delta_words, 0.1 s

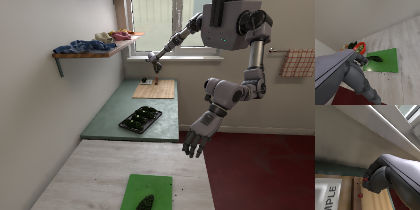R -23 560 1824, -1 100 1, 57 -1 82, 3, tips 14 37 124, 21 57 126, 5 52 124, -11 40 60, -27 38 55. L 144 435 483, 0 100 0, 86 0 51, 96, tips 15 12 123, 26 -105 124, 5 -106 125, -16 -106 122, -40 -102 103. Base. Camera 674, -1 47 88, 100 3 0

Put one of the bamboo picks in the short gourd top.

R left 16 up 27 near 30 ccw 2 close 3t502511497i499492497m500498500r500500498l500501498 L right 0 tipaway 0 B500500500
